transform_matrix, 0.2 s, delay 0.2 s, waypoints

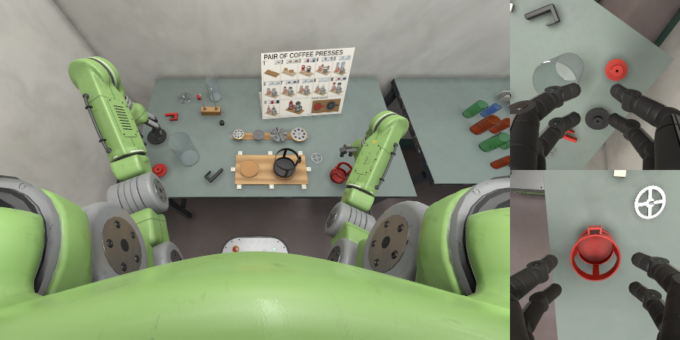R 436 -383 126, 0 0 -100, 100 8 0, 79, tips 19 -48 147, 18 48 147, -18 47 147, -18 -48 147. L 482 376 260, 0 0 -100, -50 87 0, 31, tips 19 24 147, 18 -23 147, -18 -24 147, -18 24 146. Base. Head 0 66. Camera 93 0 849, 40 0 -91, 0 -100 0
right matrix: -0.081 0.997 -0.003 0.436 0.997 0.081 0.000 -0.383 0.000 -0.003 -1.000 0.126; gripper: 0.079; thumb: 0.019 -0.048 0.147; index: 0.018 0.048 0.147; middle: -0.018 0.047 0.147; ring: -0.018 -0.048 0.147
left matrix: -0.866 -0.500 0.000 0.482 -0.500 0.866 0.004 0.376 -0.002 0.004 -1.000 0.260; gripper: 0.031; thumb: 0.019 0.024 0.147; index: 0.018 -0.023 0.147; middle: -0.018 -0.024 0.147; ring: -0.018 0.024 0.146
base: 0.000 0.000 0.000
head: 0.000 1.152

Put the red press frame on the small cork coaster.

right matrix: -0.086 0.996 -0.002 0.437 0.996 0.086 -0.001 -0.382 -0.001 -0.003 -1.000 0.080; middle: -0.018 0.048 0.147; ring: -0.018 -0.047 0.147
left matrix: -0.866 -0.500 -0.009 0.482 -0.500 0.866 0.000 0.376 0.008 0.005 -1.000 0.260; gripper: 0.032; thumb: 0.019 0.024 0.146; index: 0.018 -0.024 0.147; middle: -0.018 -0.024 0.146
head: 0.001 1.150
